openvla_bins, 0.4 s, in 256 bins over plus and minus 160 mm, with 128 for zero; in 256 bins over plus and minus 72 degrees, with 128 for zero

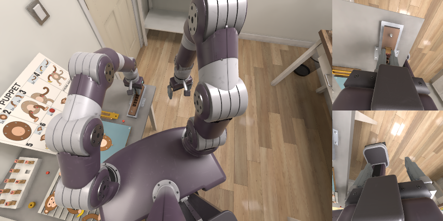R 69 -95 743, 0 42 91, 92 -37 17, 94. L -170 -111 823, 0 41 91, 98 19 -9, 13. Base. Camera 760, 0 -42 -91

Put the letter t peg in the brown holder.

128 128 128 128 128 128 255 128 130 133 128 128 128 0 128 128 128
